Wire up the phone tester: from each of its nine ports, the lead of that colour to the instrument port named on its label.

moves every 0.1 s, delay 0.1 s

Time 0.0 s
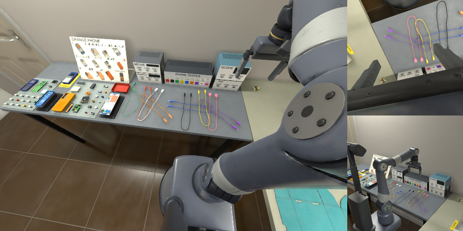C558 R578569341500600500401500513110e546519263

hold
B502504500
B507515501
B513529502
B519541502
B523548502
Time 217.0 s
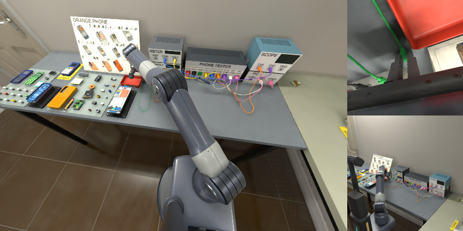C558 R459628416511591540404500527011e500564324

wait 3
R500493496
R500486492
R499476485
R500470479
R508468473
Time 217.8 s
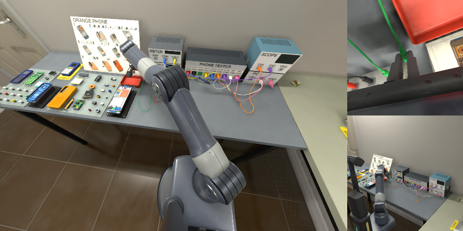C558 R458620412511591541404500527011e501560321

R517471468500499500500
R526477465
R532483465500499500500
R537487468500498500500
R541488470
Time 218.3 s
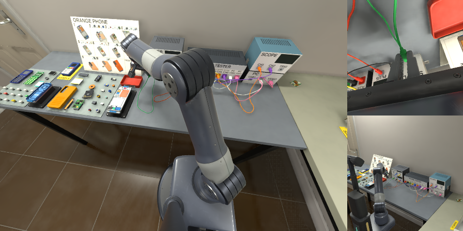C558 R470608395510590542403499525011e511540306

R544489475499498500500
R546491480499498500500
R549493486499497499500
R551494490500497499500
R550494493500497500500
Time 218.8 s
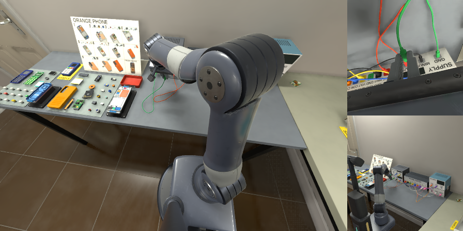C558 R495604384508591542402500520011e527527290

R550495494500498500500
R551495495500498500500
R550495497500497500500
R550496503
R549497510500499499500
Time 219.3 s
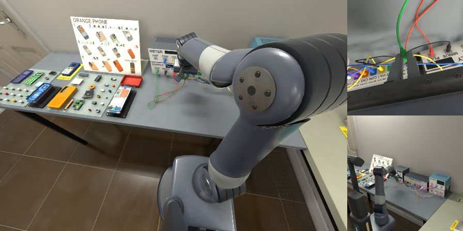C558 R521601382505590542401499515011e538522281

R546500518
R542503525
R531511532500500500500
R521517535
R512521529
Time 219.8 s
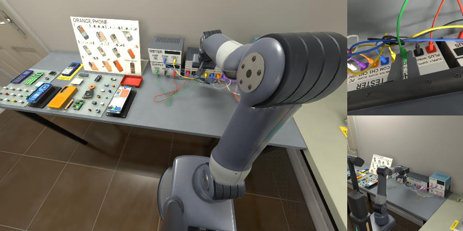C558 R542604395505591542401500514011e543524289

R507522521
R503519514
R501514508
R501507503
hold
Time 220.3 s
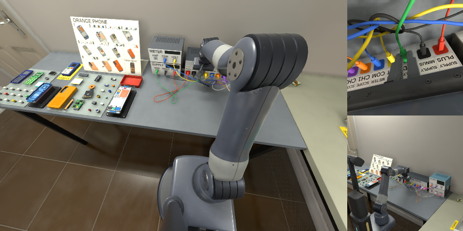C558 R545614404506591542401500514011e543530301

R500499499
hold
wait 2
R500503500502500500500
R499507501503500500500
R499510501
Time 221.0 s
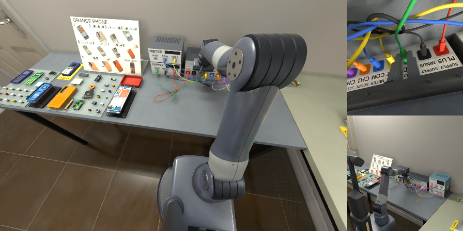C558 R545616405506590543401500514011e543530302

R500510501
R501506502
R502502504
R502500507
R502499509
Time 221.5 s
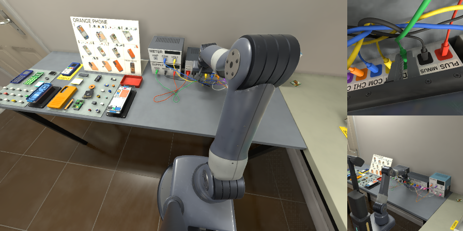C558 R545619407506590544401500514011e543531304

R502498512502500500500
R502498513504500499500
R502498514
R502498515505499499500
R502498516508499500500
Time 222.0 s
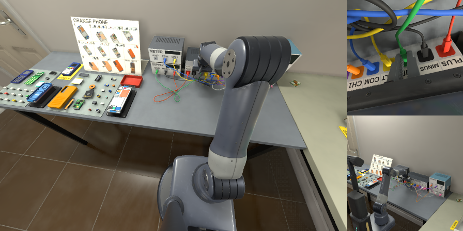C558 R546619410507590543401500514011e544533308

R502498515509500499500
R501498513507500499500
R501498510504499500500
R501498507502499501500
R500498504501500500500
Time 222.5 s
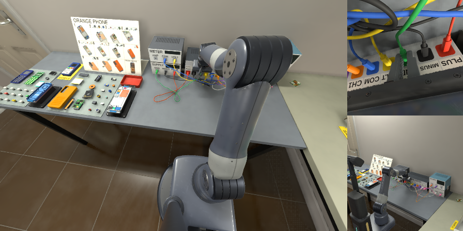C558 R546619410506589546401500514011e543533307

R500499502500500500500
R500499500499499500500
R500499500
hold
hold
R500499500500500500513
